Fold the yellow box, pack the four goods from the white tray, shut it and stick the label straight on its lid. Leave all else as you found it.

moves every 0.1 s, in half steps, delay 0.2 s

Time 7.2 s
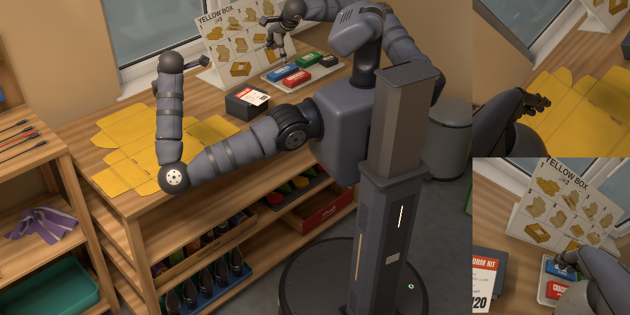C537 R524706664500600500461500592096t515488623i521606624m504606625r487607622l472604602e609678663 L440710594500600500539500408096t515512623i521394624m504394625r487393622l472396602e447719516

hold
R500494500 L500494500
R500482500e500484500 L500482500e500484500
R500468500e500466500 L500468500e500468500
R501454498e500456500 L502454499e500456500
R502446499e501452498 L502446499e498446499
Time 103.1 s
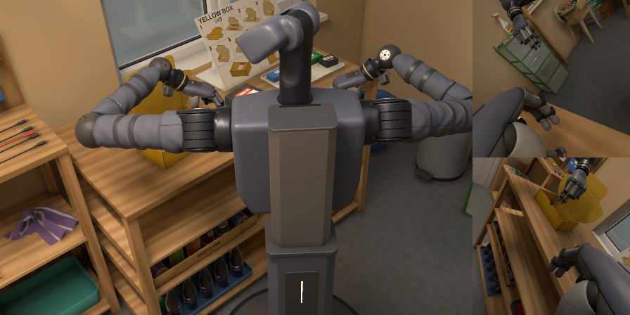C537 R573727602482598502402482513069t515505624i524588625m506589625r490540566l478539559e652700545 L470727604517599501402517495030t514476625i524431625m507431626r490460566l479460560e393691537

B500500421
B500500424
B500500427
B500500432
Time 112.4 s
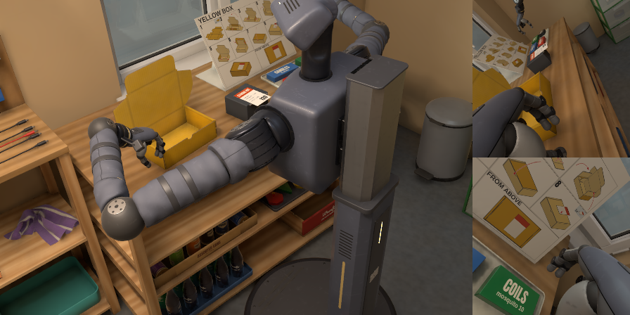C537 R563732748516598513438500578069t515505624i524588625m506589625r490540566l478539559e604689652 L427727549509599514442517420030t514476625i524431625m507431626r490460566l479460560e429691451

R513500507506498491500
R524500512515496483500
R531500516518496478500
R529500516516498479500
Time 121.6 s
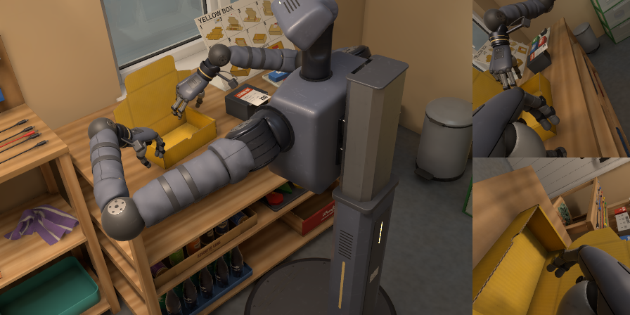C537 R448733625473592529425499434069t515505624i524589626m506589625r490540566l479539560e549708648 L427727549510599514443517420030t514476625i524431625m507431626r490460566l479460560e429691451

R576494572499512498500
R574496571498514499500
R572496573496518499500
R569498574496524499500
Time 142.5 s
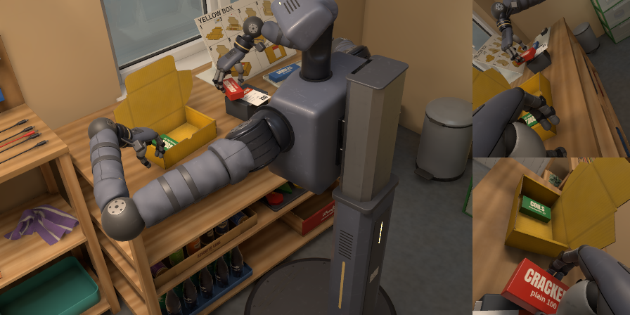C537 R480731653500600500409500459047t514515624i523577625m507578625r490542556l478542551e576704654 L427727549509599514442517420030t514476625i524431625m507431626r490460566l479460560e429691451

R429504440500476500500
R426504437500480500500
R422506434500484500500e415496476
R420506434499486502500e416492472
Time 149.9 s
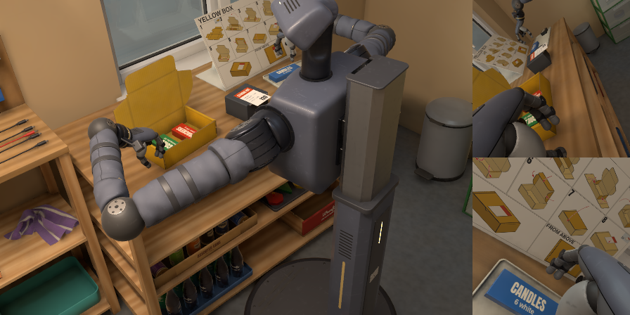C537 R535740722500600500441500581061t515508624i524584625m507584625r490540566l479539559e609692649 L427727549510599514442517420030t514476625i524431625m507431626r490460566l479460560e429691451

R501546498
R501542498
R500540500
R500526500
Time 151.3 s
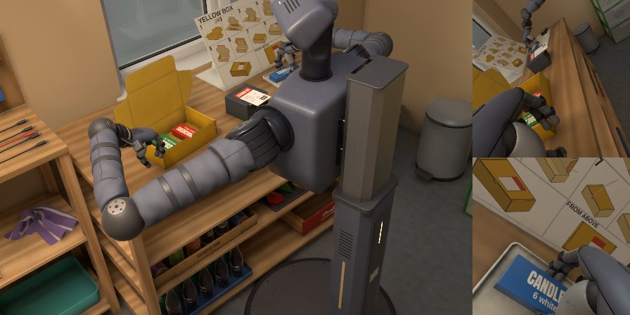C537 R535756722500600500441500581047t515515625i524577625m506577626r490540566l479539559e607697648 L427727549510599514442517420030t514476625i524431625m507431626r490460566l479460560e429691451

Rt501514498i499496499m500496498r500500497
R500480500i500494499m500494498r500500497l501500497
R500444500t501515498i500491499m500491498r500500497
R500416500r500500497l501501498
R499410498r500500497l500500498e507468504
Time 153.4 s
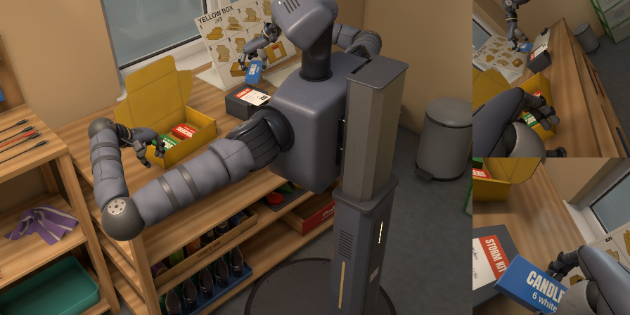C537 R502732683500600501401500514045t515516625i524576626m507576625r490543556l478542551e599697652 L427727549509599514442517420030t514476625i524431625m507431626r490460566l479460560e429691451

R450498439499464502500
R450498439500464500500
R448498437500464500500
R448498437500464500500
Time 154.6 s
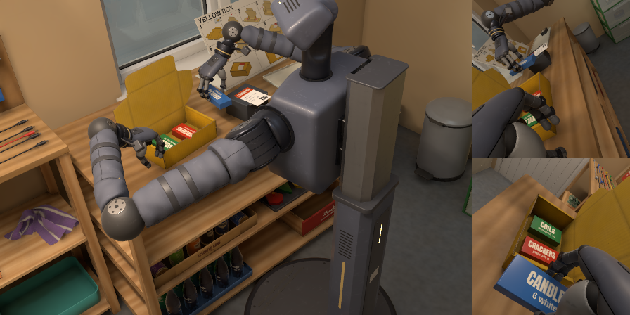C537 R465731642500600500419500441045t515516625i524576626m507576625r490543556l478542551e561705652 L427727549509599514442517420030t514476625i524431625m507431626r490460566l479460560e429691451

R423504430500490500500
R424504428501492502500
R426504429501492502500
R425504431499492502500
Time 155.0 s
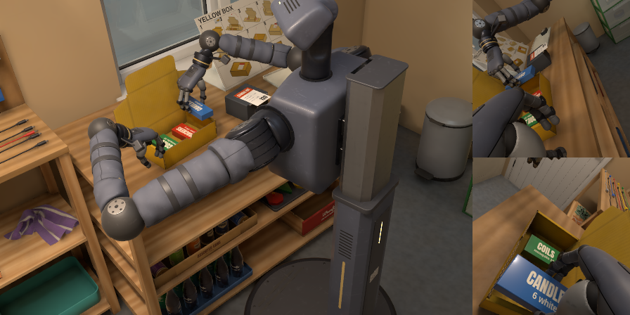C537 R449733627501600500425500434045t515516625i524576626m507576625r490543556l478542551e543705647 L427727549509599514442517420030t514476625i524431625m507431626r490460566l479460560e429691451

R423504430500492500500
R424506428500490500500
R442504444
R474500474501498502500m499493499l500500499
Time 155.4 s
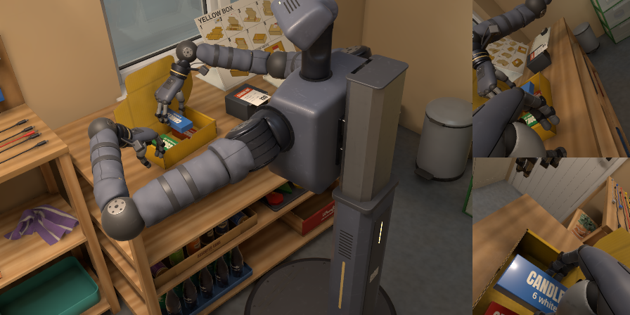C537 R432734612501600500429500429045t515516625i524576626m507576625r490543556l478542551e525704637 L427727549509599514442517420030t514476625i524431625m507431626r490460566l479460560e429691451

hold
R503498503499500502500
hold
R500512500
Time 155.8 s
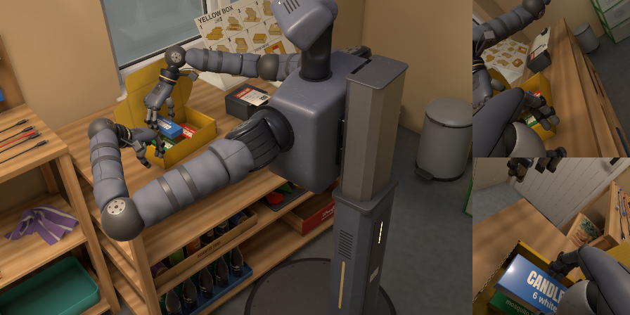C537 R426734606500600500431500428045t515516625i524576626m506576626r490543556l478542551e517702631 L427727549510599514442517420030t514476625i524431625m507431626r490460566l479460560e429691451

R500534500
R502550501e505518497
R502554501e505518497
R501546502
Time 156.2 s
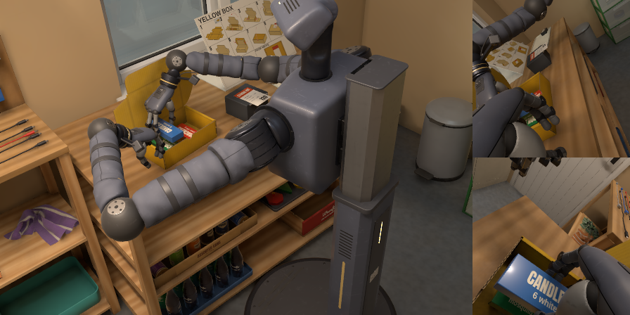C537 R426739606500600500431500428045t515516625i524576626m506576626r490543556l478542551e518704630 L427727549510599514442517420030t514476625i524431625m507431626r490460566l479460560e429691451

R500536500
R501522498
hold
R502500501
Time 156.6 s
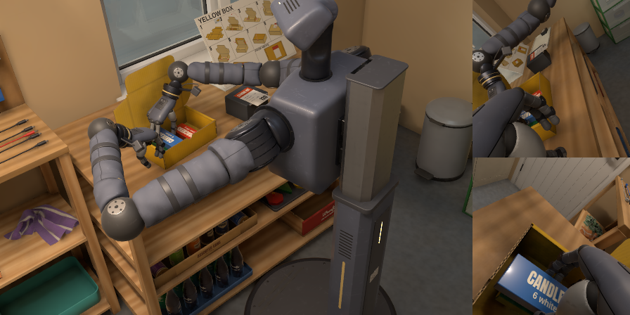C537 R426749606500600500431500428045t515516625i524576626m506576626r490543556l478542551e519708629 L427727549510599514442517420030t514476625i524431625m507431626r490460566l479460560e429691451

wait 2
Rt500508499i500496499m500496499
R500498500t501500500i500499500m500499500
R500496500t500499500i500502500m500502500
R500490500t500498500i500503500m500503500
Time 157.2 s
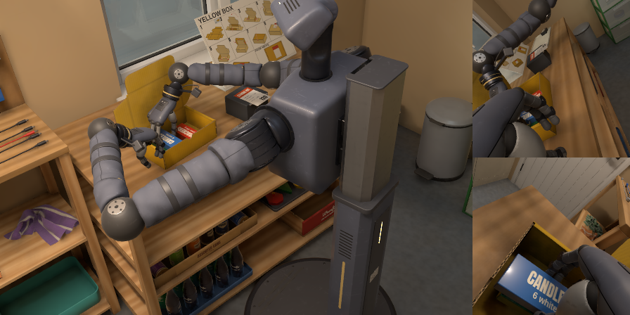C537 R426749606500600500431500428046t515515625i524576626m506576626r490543556l478542551e519708629 L427727549510599514442517420030t514476625i524431625m507431626r490460566l479460560e429691451

R500456500t500497500i500504500m500504500
R501424502t500493500i500507500m500508500r500499502l500499501
R515420512500502500500i500507500r501497504l501498505
R530438527501504498500t500497500i500504500r500499505l501499504
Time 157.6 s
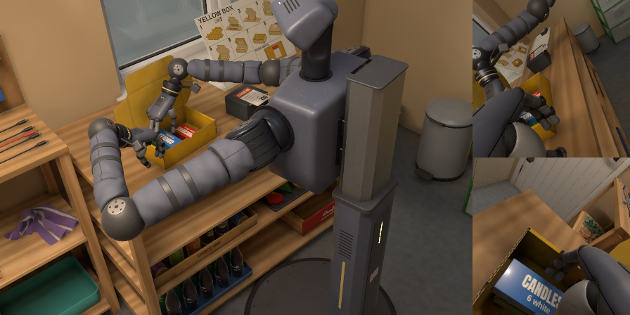C537 R426743606499600500431500428053t515512625i524580626m506580626r490543556l478542551e519707630 L427727549510599514442517420030t514476625i524431625m507431626r490460566l479460560e429691451

R553466549501508498500r500499503l501498504
R571486566500510500500r500500502l501499504
R582498573498510499500r500500502l501500504e585510555
R582500573498510499500r500500502
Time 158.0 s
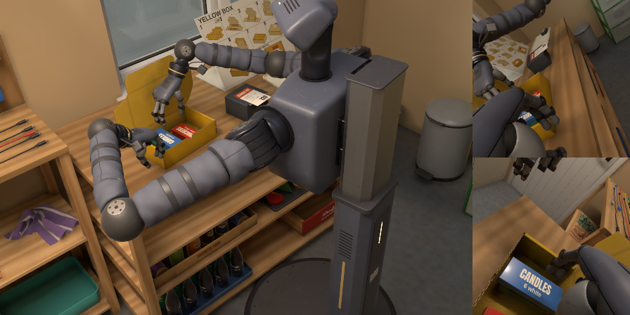C537 R433732612500600501428500430063t515507625i524586626m506586626r490541561l478539555e524703637 L427727549510599514443517420030t514476625i524431625m507431626r490460566l479460560e429691451

R580498573500510500500r500500502
R580498573501508498500r500500502l500500501
R580498573501510498500r500500502
R582498573498512499500
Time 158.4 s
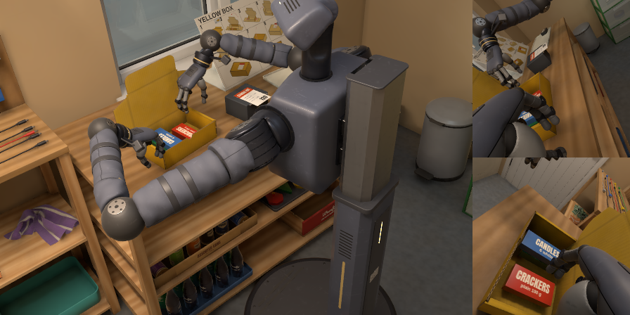C537 R453731630499600500423500437063t515507625i524586626m506586626r490541564l479539559e543705647 L427727549510599514442517420030t514476625i524431625m507431626r490460566l479460560e429691451

R583498571498516499500r500499501
R583498571501522498500
R583500569501528498500r500500501e593482514
R583500569500532500500
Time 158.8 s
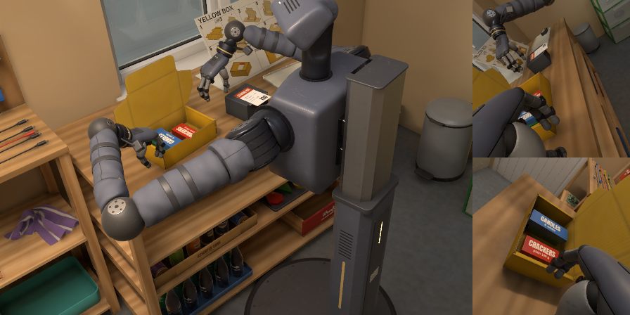C537 R471731646499600500416499445063t515507625i524586626m506586626r490540566l479539560e562705652 L427727549510599514443517420030t514476625i524431625m507431626r490460566l479460560e429691451

R585500570500534500500
R586500568500534500500
R584500567501534498500
R584502567499534498500
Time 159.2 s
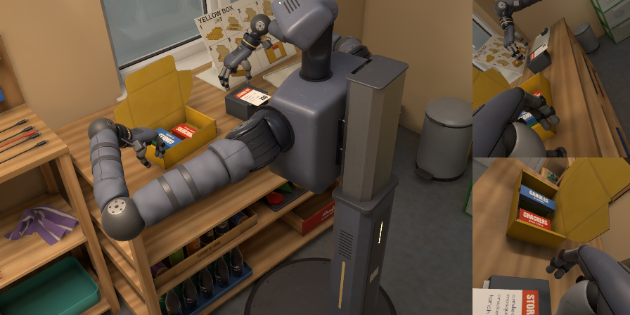C537 R490731661499600500405500468063t515507625i524586626m506586626r490540566l479539560e584702654 L427727549510599514442517420030t514476625i524431625m507431626r490460566l479460560e429691451

R584502567500536500500
R585500570500536500500
R585500570500534500500
R585500570500534500500
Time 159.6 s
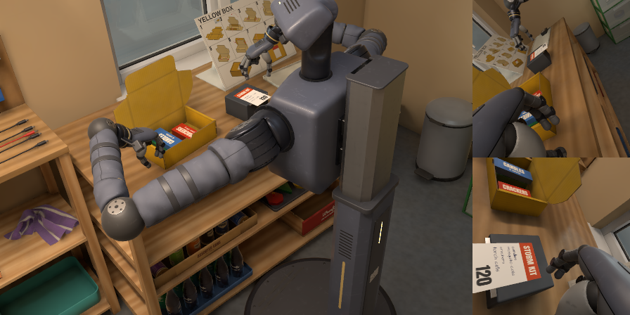C537 R508731676500600500400500494063t515507625i524586626m506586626r490540566l479539560e603695651 L427727549510599514442517420030t514476625i524431625m507431626r490460566l479460560e429691451

R586500568501536498500
R584500567500536500500
R584500567500534500500
R586500568501534498500
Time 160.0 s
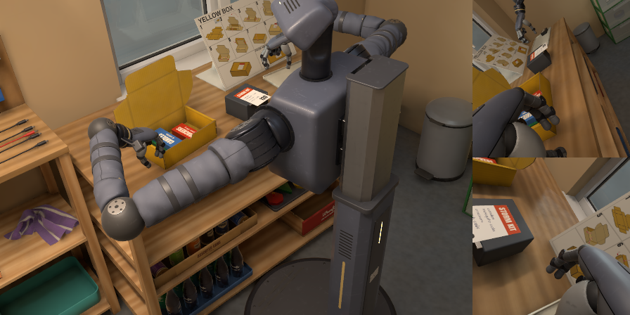C537 R527731691500600500402500521063t515507625i524586626m506586626r490540566l479539560e617686646 L427727549510599514442517420030t514476625i524431625m507431626r490460566l479460560e429691451

R586500568501536498500
R584500567500536500500
R583500569502536501500
R585502570502536499500
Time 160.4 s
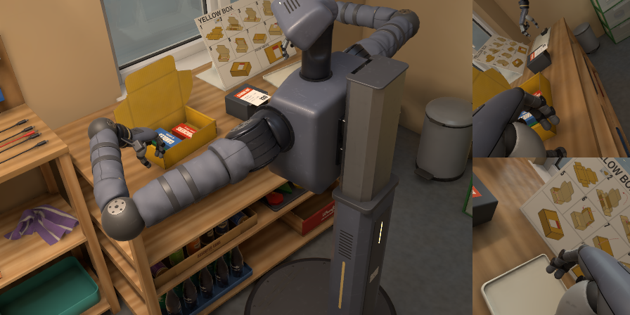C537 R546731706500600500411500546063t515507625i524586626m506586626r490540566l479539560e624676641 L427727549510599514442517420030t514476625i524431625m507431626r490460566l479460560e429691451

R586500568500534500500
R586500568500534500500
R586502568501536498500
R584502567501536498500
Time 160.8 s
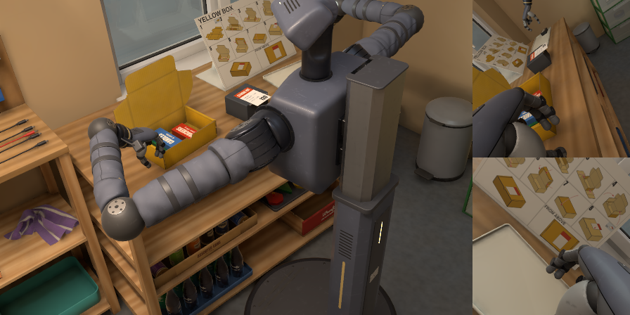C537 R565731721499600500426500568063t515507625i524586626m506586626r490540566l479539560e626672640 L427727549510599514442517420030t514476625i524431625m507431626r490460566l479460560e429691451

R584500567500536500500
R578498564502532501500
R548500539501520498500
hold
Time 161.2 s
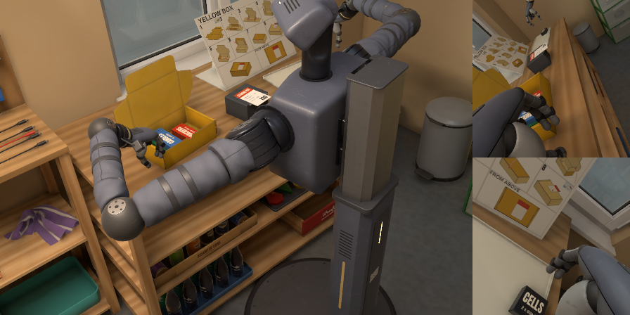C537 R584731735499600499448500585063t515507625i524586626m506586626r490540566l479539560e625675641 L427727549510599514442517420030t514476625i524431625m507431626r490460566l479460560e429691451

hold
hold
R500500500
hold
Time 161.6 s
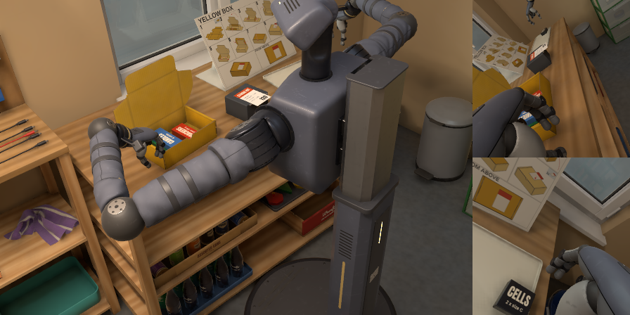C537 R588731738500600499452500588063t515507625i524586626m506586626r490540566l479539560e623678642 L427727549510599514442517420030t514476625i524431625m507431626r490460566l479460560e429691451

R497516497
R489542493
R488562491500498500500
R489564493
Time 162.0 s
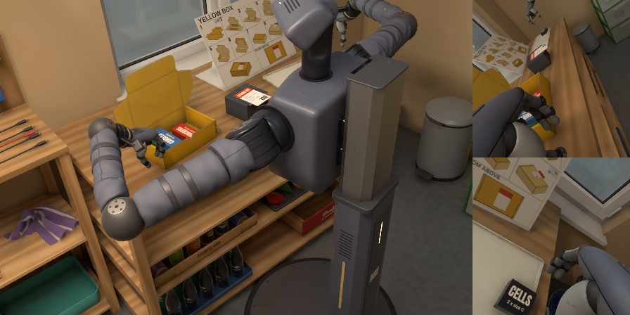C537 R587734738500600500452500588063t515507625i524586626m506586626r490540566l479539560e623678642 L427727549510599514442517420030t514476625i524431625m507431626r490460566l479460560e429691451

R493558496
R499550498
R501544498
R500542500
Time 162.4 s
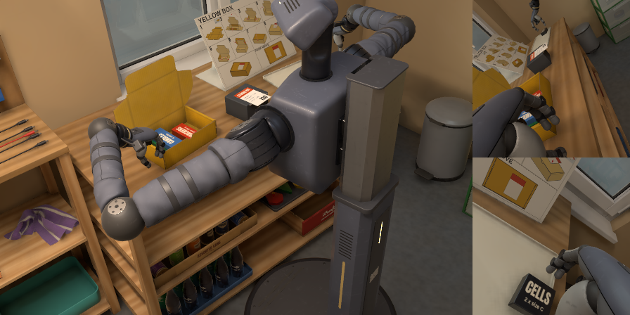C537 R585747737500600499452500588063t515508625i524586626m506586626r490540566l479539560e622682643 L427727549510599514442517420030t514476625i524431625m507431626r490460566l479460560e429691451

R500534500
hold
R500502500
hold
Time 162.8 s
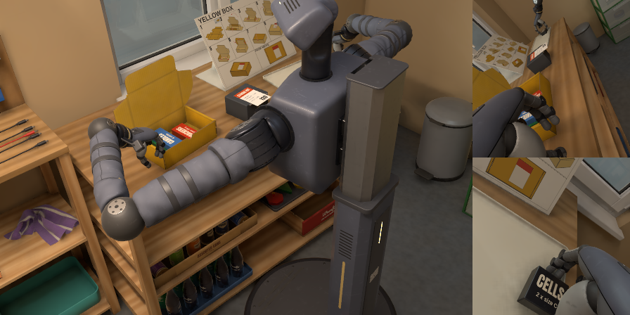C537 R585755737500600499452500588063t515508625i524586626m506586626r490540566l479539560e620686644 L427727549510599514442517420030t514476625i524431625m507431626r490460566l479460560e429691451

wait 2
Rt500503500i500497500m500496500
Rt500511500i500489500m500488500
Ri500489500m500488500
Rt500510500i500494500m500500499
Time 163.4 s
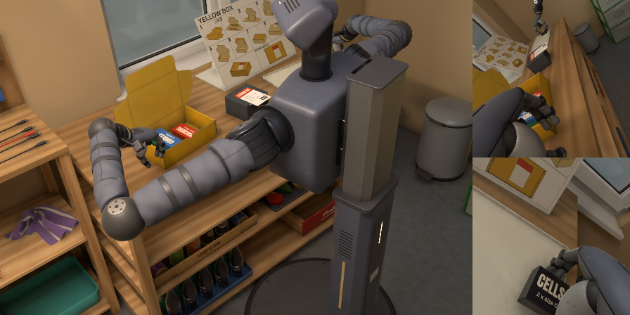C537 R585755737500600500452500588062t515508625i524585626m506585626r490540566l479539560e620686644 L427727549510599514442517420030t514476625i524431625m507431626r490460566l479460560e429691451

Rt500502499i500499499m500499499
Rt500507499i499496499m500495499r500500498l500500498
Rt501512498i499492499m500491498r500500497
Rt501514498r500500497l501500497
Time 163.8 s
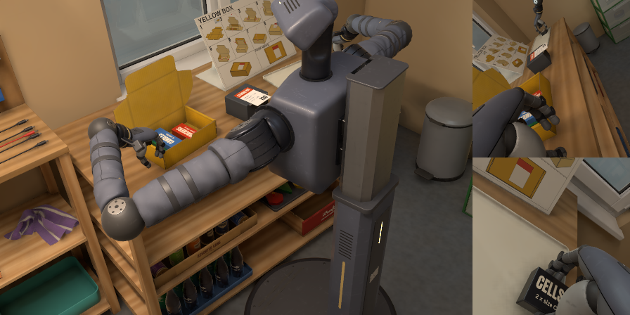C537 R585755737500600500452500588049t515514625i524578626m506579625r490540566l479539560e620686644 L427727549510599514442517420030t514476625i524431625m507431626r490460566l479460560e429691451

R500492500t501515498i499492499m500492498r500500497
R500460500t501515498r500500497l501501498
R500426500r500500497l500500498
R501408498r500500497l500500498
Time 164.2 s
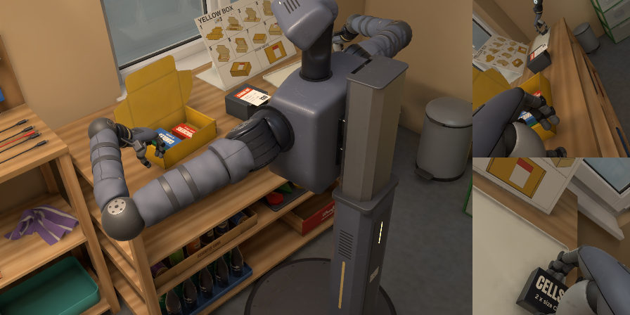C537 R585755737500600500452500588047t515514624i524577625m506577625r490540563l479539557e620686644 L427727549510599514442517420030t514476625i524431625m507431626r490460566l479460560e429691451

R495412495500498500500
R480432482500490500500r500501497l500501498
R459454467500482500500
R437476450500474500500
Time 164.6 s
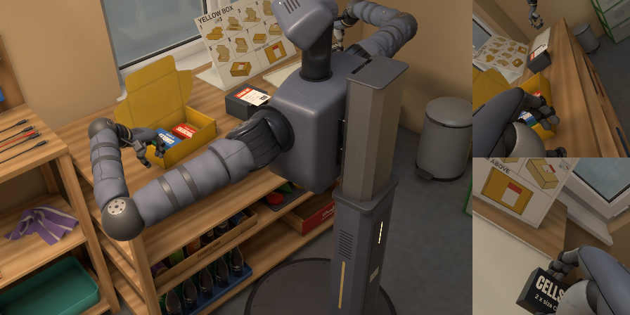C537 R585738736500600500451500587047t515514624i524577625m506577625r490540559l479540554e623678642 L427727549510599514442517420030t514476625i524431625m507431626r490460566l479460560e429691451

R423492438500468500500r500501499l500501498
R417498431499464502500
R417498431499464502500
R416500433498464499500r499501499
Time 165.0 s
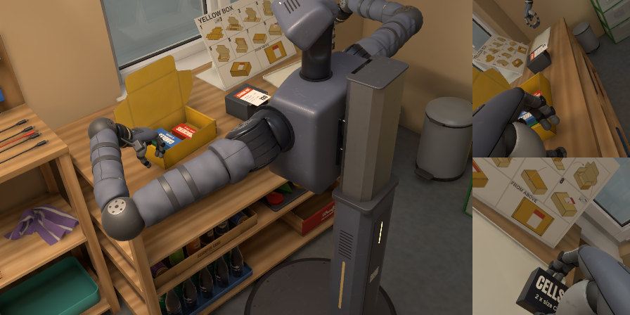C537 R574732728501600500438500579047t515514624i524577625m506577625r490541557l479541552e626672640 L427727549509599514442517420030t514476625i524431625m507431626r490460566l479460560e429691451

R416498433498464499500
R416498433499464502500
R416498433499466502500
R416498433499466502500
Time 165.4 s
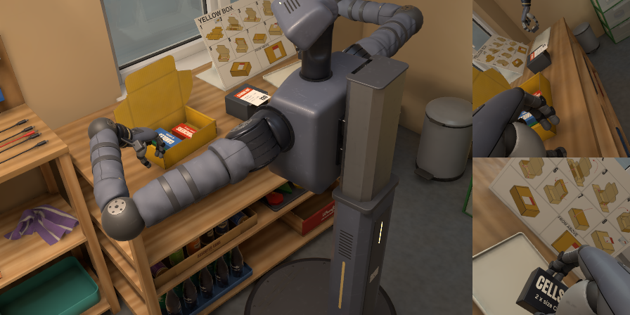C537 R556731714501600500419500559047t515514624i524577625m506577625r490542556l478541551e626673640 L427727549509599514442517420030t514476625i524431625m507431626r490460566l479460560e429691451

R416500433500464500500
R416500433498464499500e465542522
R416498433498466499500
R416496433499464502500
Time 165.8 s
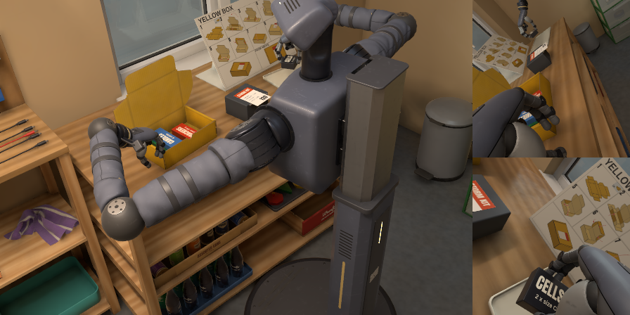C537 R535731697500600501405500533047t515514624i524577625m506577625r490542556l478541551e621681643 L427727549509599514442517420030t514476625i524431625m507431626r490460566l479460560e429691451

R417500431499464502500
R416500433500466500500
R416500433500466500500
R417498431498464501500
